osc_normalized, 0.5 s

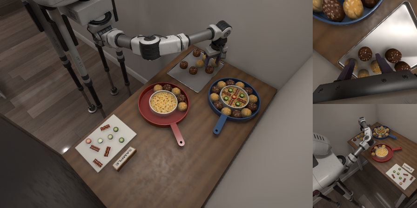R 764 328 68, 1 0 -100, -47 -88 -1, 62. Camera 1032 -456 830, -36 40 -84, 75 66 0

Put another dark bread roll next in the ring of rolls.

[-0.002, 0.002, -0.180, 0.000, 0.000, 0.000, -0.13]
